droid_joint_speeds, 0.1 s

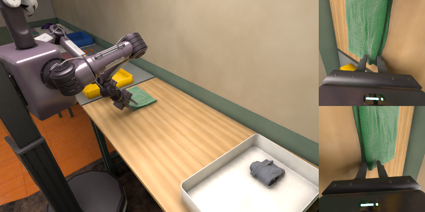R joints 102 14 -132 123 -73 -45 125, 437 -130 30, 63 -15 -76, 74 -18 64, 30. L joints 97 29 -127 117 -39 -45 61, 489 62 30, 62 -15 -77, -75 18 -64, 30. Torso joints 693. Base. Camera -219 -917 708, 62 55 -57, 63 -78 -6

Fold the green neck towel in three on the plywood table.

[0.22, 0.27, 0.25, 0.22, 0.00, 0.41, -0.20, 0.70, 0.14, 0.06, 0.31, 0.12, -0.63, 0.39, 0.36, 0.70, 0.001, 0.000, 0.000, 0.00]
